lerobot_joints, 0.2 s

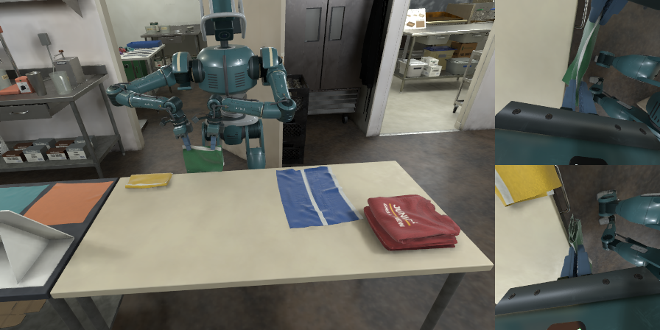R joints 69 64 -84 134 77 -78 -19, 318 -191 918, 1 16 -99, -100 2 -1, 4. L joints 67 8 -82 106 69 -91 3, 328 -77 921, -1 -15 -99, -100 3 0, 8. Torso joints 423. Base. Camera 1466 78 1524, -85 0 -53, 3 100 -5
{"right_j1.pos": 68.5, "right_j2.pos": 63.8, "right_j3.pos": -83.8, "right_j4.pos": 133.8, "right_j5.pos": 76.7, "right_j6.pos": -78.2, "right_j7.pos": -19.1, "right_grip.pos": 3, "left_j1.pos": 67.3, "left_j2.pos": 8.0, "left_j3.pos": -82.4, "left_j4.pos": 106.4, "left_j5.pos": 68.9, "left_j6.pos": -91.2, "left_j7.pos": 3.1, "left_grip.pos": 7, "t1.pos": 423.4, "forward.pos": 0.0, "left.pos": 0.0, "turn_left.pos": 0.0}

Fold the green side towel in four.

{"right_j1.pos": 65.7, "right_j2.pos": 64.1, "right_j3.pos": -85.5, "right_j4.pos": 132.9, "right_j5.pos": 73.3, "right_j6.pos": -75.8, "right_j7.pos": -21.2, "right_grip.pos": 5, "left_j1.pos": 65.0, "left_j2.pos": 7.7, "left_j3.pos": -84.6, "left_j4.pos": 106.0, "left_j5.pos": 65.7, "left_j6.pos": -89.4, "left_j7.pos": 4.8, "left_grip.pos": 5, "t1.pos": 423.5, "forward.pos": 0.0, "left.pos": -0.1, "turn_left.pos": 0.0}
